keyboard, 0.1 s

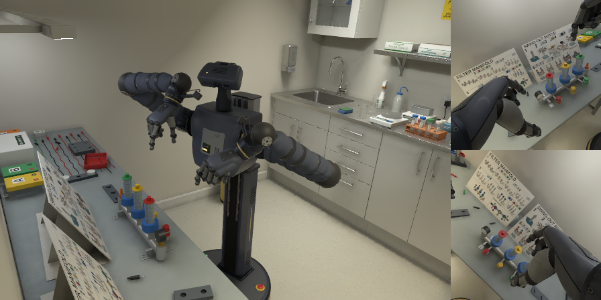R -200 448 1150, 1 100 -3, -66 -1 -75, 56, tips 15 -2 125, 15 94 126, 6 43 75, -10 40 66, -22 39 60. L -25 497 970, -24 93 28, 91 11 41, 54, tips 15 2 125, 15 -89 126, 6 -44 75, -10 -40 66, -21 -39 60. Base. Camera 793, 1 38 93, 100 -4 0

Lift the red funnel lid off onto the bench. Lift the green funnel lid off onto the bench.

R> a19 f12 w5 k1 e2 l1 x14 thumb 0 3 1 index 0 -3 0 L> a26 f6 w7 k1 e2 l1 x13 thumb 0 -3 0 index 0 5 0
